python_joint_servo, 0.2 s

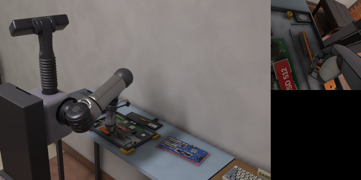R joints 113 2 40 89 135 70 35, 421 -19 21, 24 -2 -97, -90 -38 -21, 0, tips 15 32 89, 16 44 91, 6 38 52, -8 36 47. Torso joints 742. Base. Camera -699 -1060 991, 70 57 -43, 64 -77 3
arm.servo_j([1.965, 0.040, 0.697, 1.551, 2.363, 1.218, 0.617])
arm.gripper.move(0.000)
arm.move_thumb(0.015, 0.032, 0.089)
arm.move_index(0.016, 0.044, 0.091)
arm.move_middle(0.006, 0.038, 0.052)
arm.move_ring(-0.008, 0.036, 0.047)
torso.move(0.742)
base.move(0.000, 0.000, 0.000)

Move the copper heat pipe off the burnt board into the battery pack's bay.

arm.servo_j([1.949, 0.029, 0.690, 1.541, 2.354, 1.212, 0.618])
arm.move_thumb(0.017, 0.044, 0.082)
arm.move_index(0.019, 0.031, 0.082)
arm.move_middle(0.006, 0.038, 0.053)
arm.move_ring(-0.008, 0.035, 0.047)
